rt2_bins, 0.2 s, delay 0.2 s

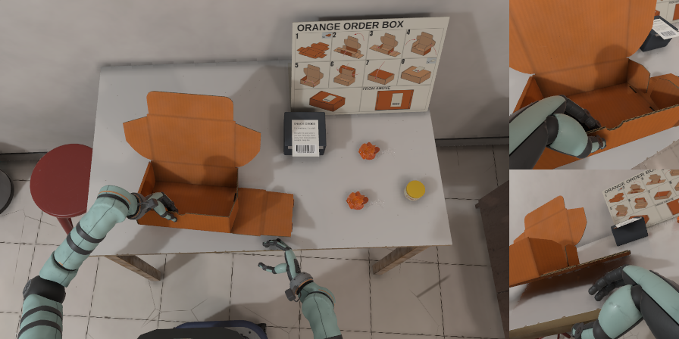R 373 -194 22, 27 89 -38, 96 -29 0, 43, tips 12 11 104, 18 67 105, 4 68 105. L 466 38 119, -44 -56 -70, -85 2 52, 0, tips 11 -35 104, 18 -43 104, 3 -47 104. Base. Camera 150 -192 1326, 34 1 -94, -3 -100 -3

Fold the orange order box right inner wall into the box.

0 149 130 127 127 128 121 117 128 128 128 128 128 128 128 128 128 128 128 128 128 128 128 255 128 128 128 128 128 128 128 128 128 128 128 128
